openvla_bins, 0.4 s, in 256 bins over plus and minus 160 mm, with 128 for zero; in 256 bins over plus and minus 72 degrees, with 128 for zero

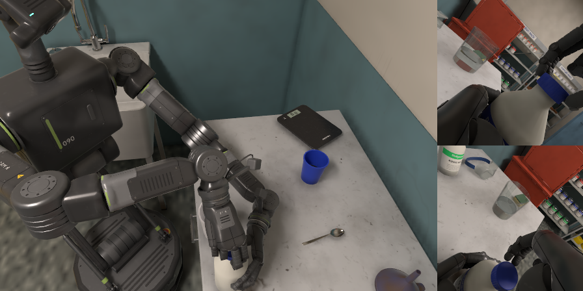R 30 236 718, 0 69 73, 37 67 -64, 47, tips 15 16 124, 24 77 125, 7 77 125, -10 40 66, -22 39 60. L 20 309 786, -86 44 -26, -50 -58 65, 73, tips 16 -5 124, 21 -99 126, 4 -88 126, -12 -89 122, -27 -91 108. Camera 880, 0 -69 -72

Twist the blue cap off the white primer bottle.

129 127 128 128 153 153 125 128 128 128 128 128 128 128 128 128 128 128 128 128 128 128 128 128 128 128 128 128 154 128 128 128 128 128 128 128 128 128 128 128 128 128 128 128
